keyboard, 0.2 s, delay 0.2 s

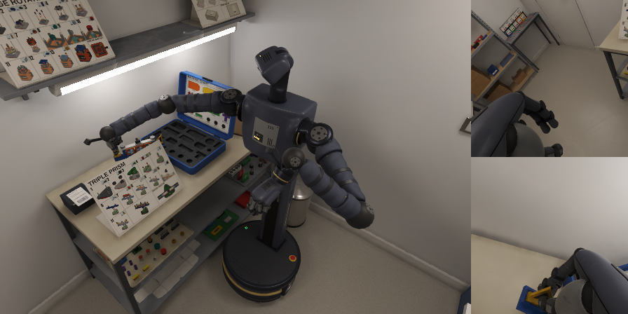R -622 1009 1250, 7 99 9, -39 -6 92, 2, tips 14 36 125, 24 51 126, 6 55 125, -10 43 56, -22 42 50. L 104 803 688, 0 100 0, 85 -1 52, 21, tips 15 -29 125, 24 -65 125, 7 -65 125, -10 -41 66, -21 -39 60. Base. Camera 1192, 1 64 77, 100 -2 0

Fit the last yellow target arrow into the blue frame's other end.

R> z13 index -1 1 -1 ring 0 0 3 little -1 -1 4
